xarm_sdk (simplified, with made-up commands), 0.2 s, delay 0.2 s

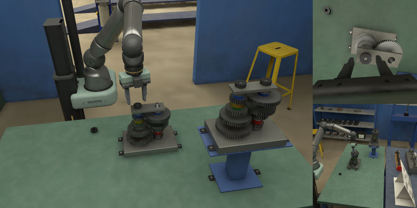R 222 -469 235, 0 0 -100, 97 23 0, 55. Base. Camera 170 -1362 797, 12 83 -55, 99 -16 -2
arm.set_servo_cartesian([222.0, -469.1, 234.8, 180.0, 0.2, 103.2])
arm.set_gripper_position(423)
base.move(0.0, 0.0, 0.0)

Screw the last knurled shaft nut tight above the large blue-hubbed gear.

arm.set_servo_cartesian([185.8, -421.6, 240.6, 180.3, -0.1, 134.8])
base.move(0.1, 0.0, 0.0)
